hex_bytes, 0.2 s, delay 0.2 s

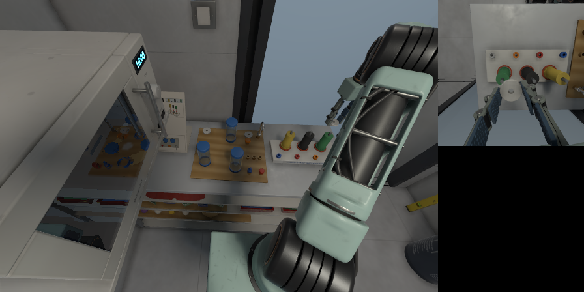R 490 532 548, -1 100 -1, -98 -1 -21, 42. Base. Camera 761, 0 79 61, 100 0 0

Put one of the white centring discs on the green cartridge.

7FF7E38E8800800800B68800800800
